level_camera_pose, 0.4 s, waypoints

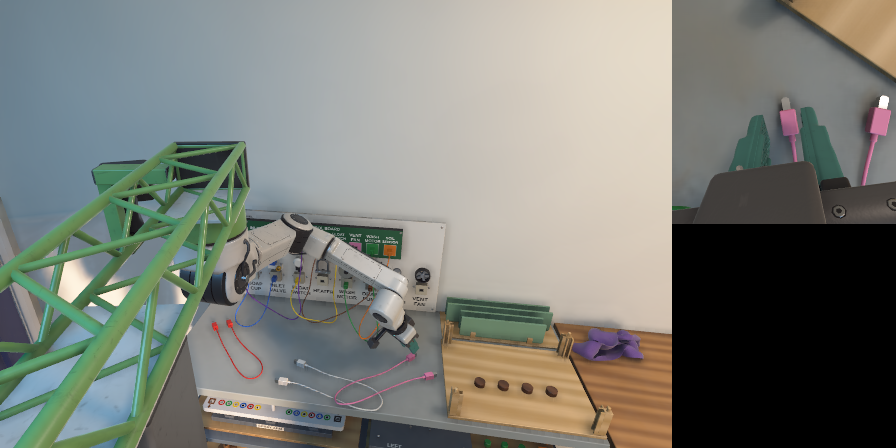R 228 871 1004, 41 86 31, 60 0 -80, 29. Base. Camera 930, 0 42 91, 100 0 0
R557718501541586531560500420029 B500500500

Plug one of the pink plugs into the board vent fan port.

R557726500556570544562500421029
